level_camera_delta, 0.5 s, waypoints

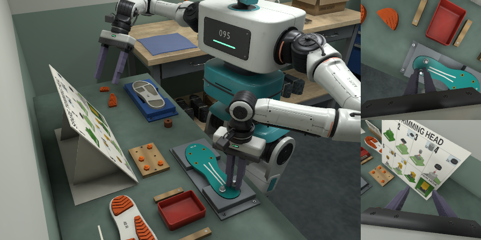R -276 509 1046, -30 82 -49, -85 0 52, 76. L 147 656 657, 0 100 0, -86 0 50, 16. Base. Camera 702, -1 55 83, 100 1 0

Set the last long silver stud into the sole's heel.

R500500500 L501503500500631500484 B500500500
